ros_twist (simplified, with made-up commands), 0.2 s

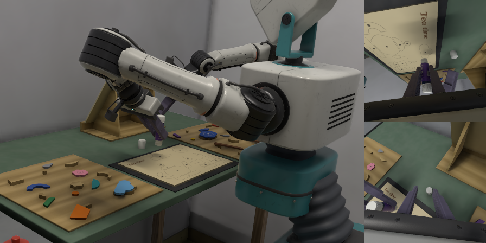R 534 -25 89, 42 41 -81, 47 -86 -19, 44. L 443 37 89, 0 -71 -71, 100 0 0, 23. Camera -374 1050 469, 57 -78 -25, -79 -60 9

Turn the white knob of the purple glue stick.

right_twist: {linear: {x: -0.074, y: 0.062, z: 0.188}, angular: {x: 0.03, y: 1.11, z: -1.41}}
right_gripper: {position: 0.044}
left_twist: {linear: {x: 0.000, y: 0.000, z: 0.000}, angular: {x: 0.00, y: 0.00, z: 0.00}}
left_gripper: {position: 0.000}
